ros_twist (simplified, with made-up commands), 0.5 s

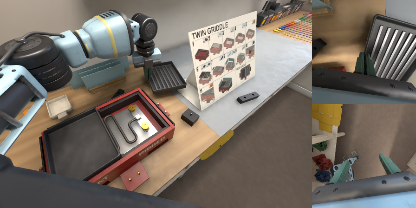R 283 -462 113, 1 0 -100, -26 -97 0, 80. L 655 131 62, 1 -2 -100, 44 -90 2, 4. Base. Head 10 50. Camera 200 13 429, 63 11 -77, 17 -98 0

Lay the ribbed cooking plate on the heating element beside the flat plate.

right_twist: {linear: {x: 0.000, y: 0.000, z: 0.000}, angular: {x: 0.00, y: 0.00, z: 0.00}}
right_gripper: {position: 0.080}
left_twist: {linear: {x: -0.018, y: -0.043, z: 0.033}, angular: {x: -0.01, y: 0.02, z: 0.72}}
left_gripper: {position: 0.000}
cmd_vel: {linear: {x: 0.000, y: 0.000}, angular: {z: 0.000}}
head: {pan: 0.00, tilt: 0.00}
